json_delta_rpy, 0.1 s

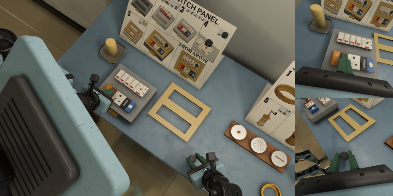R 448 -298 66, 31 58 -76, 88 -47 0, 26. L 480 96 73, 67 -2 -74, -3 -100 0, 0. Base. Camera 247 -248 1082, 27 20 -94, 58 -82 -1

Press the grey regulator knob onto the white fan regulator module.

{"right": {"grip": 0.00}}
